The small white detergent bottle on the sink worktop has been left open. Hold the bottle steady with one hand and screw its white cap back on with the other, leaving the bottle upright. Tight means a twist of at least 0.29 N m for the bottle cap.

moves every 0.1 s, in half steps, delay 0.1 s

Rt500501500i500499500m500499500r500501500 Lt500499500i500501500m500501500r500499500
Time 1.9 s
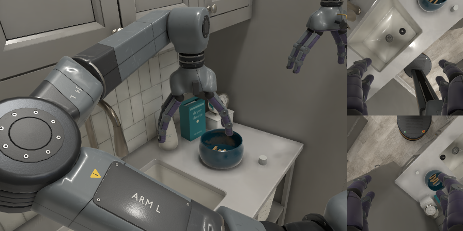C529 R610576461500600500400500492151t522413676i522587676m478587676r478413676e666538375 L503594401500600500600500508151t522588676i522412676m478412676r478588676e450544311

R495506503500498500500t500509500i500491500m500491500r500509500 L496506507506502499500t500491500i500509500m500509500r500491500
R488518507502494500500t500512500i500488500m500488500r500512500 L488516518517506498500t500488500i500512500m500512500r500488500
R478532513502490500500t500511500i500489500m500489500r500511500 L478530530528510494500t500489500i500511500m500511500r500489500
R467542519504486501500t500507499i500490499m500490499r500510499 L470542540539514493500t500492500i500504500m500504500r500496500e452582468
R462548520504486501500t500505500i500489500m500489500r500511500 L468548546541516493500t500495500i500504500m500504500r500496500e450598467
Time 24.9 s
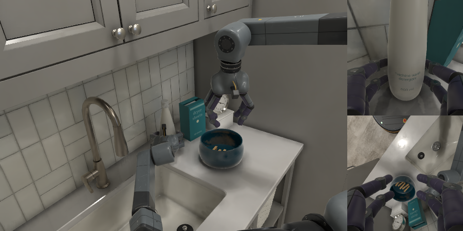C529 R533611443500599512400500496055t522463676i522537676m478537676r478463676e625539381 L477677521501533594600500499081t522551675i522451676m478449676r478554676e471651352

Lt500508500i500491500m500492500r500506500
Lt500501500m500499500r500499500
L502498492t500506500i500494500m500494500r500503500
L500498482i500493500m500493500r500505500
L498496467t500506500
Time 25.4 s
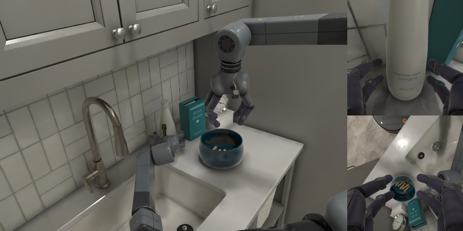C529 R533611443500599512400500496055t522463676i522537676m478537676r478463676e625539381 L477676520501533594600500499111t522566676i522435676m478435676r478565676e471652351

L500490451i500497500m500497500r500503500
L498482438500500502500t500502500i500498500m500498500r500502500e477520441
L498478430r500502500e473516434
L499472428500502500500e469508433
L499468428
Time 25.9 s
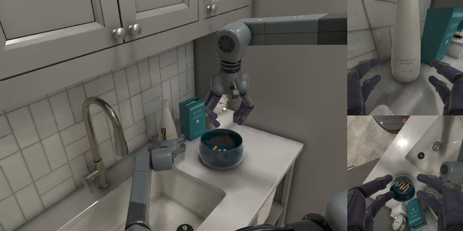C529 R533611443500599512400500496055t522463676i522537676m478537676r478463676e625539381 L477672504501533594600501499120t522570676i522430676m478430676r478570676e464656334

L499470434i500499500m500499500
L499474446
L499478463
L499484477
L501492488
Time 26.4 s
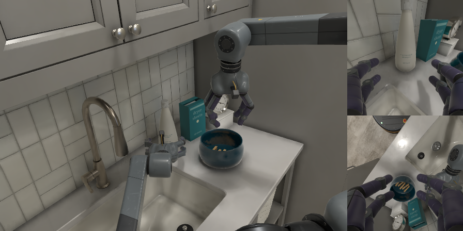C529 R533611443500599512400500496055t522463676i522537676m478537676r478463676e625539381 L477665489502533594600501498121t522570676i522430676m478430676r478570676e458655322

hold
hold
hold
hold
hold
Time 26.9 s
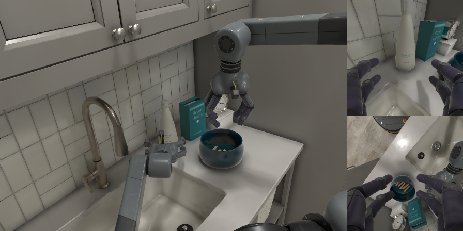C529 R533611443500599512400500496055t522463676i522537676m478537676r478463676e625539381 L477665488502533594600501498121t522570676i522430676m478430676r478570676e458655322

hold
L500498500
hold
hold
hold
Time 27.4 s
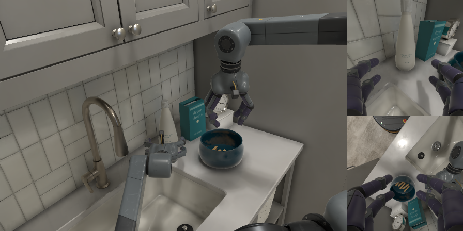C529 R533611443500599512400500496055t522463676i522537676m478537676r478463676e625539381 L477664488502533594600501498121t522570676i522430676m478430676r478570676e458655322

done
